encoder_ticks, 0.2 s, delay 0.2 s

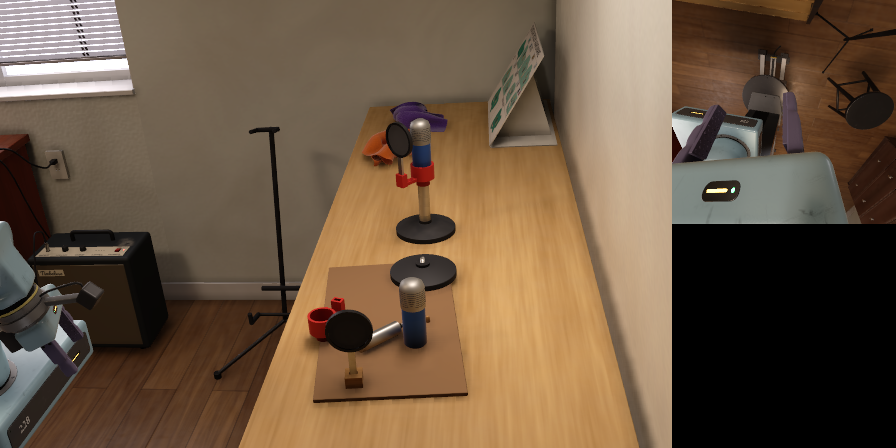R joints 16 8 -24 127 20 48 84, 394 -189 255, 30 14 -94, 34 -94 -3, 72. Torso joints 528. Base. Camera 951 -994 851, -19 88 -43, 98 16 -10
2228,2144,1772,3490,2272,2596,3007,72,528,0,0,2048

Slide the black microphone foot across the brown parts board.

2227,2145,1772,3489,2272,2596,3009,72,528,5,0,2059
